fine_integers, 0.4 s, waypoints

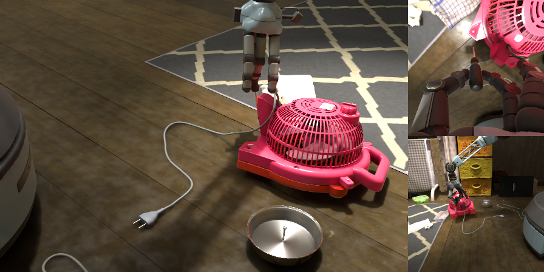R 827 257 210, -8 -2 -100, -6 -100 2, 19, tips 0 -24 175, 30 96 175, 0 19 177, -30 94 176. Camera 545 -824 707, 12 84 -53, 99 -14 1
82698,25743,21015,31192,-879,-1232,1903,0,-2361,17465,3035,9556,17544,0,1871,17676,-3034,9401,17619

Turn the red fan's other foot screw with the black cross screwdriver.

83058,26014,21008,28861,10107,-1312,434,0,-934,17007,3034,9402,17616,0,-441,16652,-3034,9403,17616
